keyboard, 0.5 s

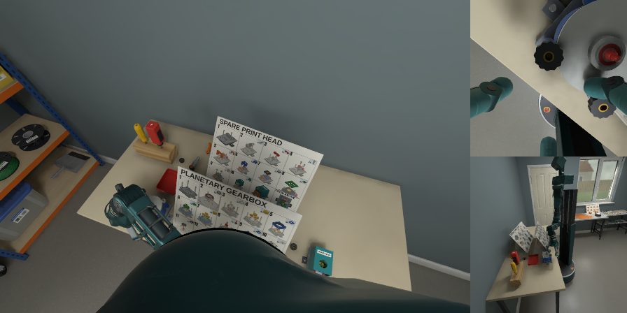R -354 765 232, 0 100 0, 99 0 -10, 79, tips 0 -48 152, 41 24 152, -41 24 152. Base. Camera 861, 0 82 57, 100 0 0

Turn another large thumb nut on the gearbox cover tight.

> d22
